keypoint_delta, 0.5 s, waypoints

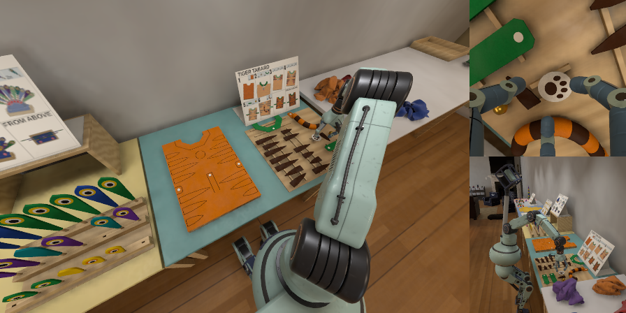R 479 628 590, 0 100 0, -83 0 55, 58, tips 0 -37 147, 32 19 147, -32 18 147. Base. Head -28 55. Camera 692, 0 82 57, 100 0 0

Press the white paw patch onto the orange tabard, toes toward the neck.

R488529508504501501497500506t500500500i500500500m500500500 B500500500
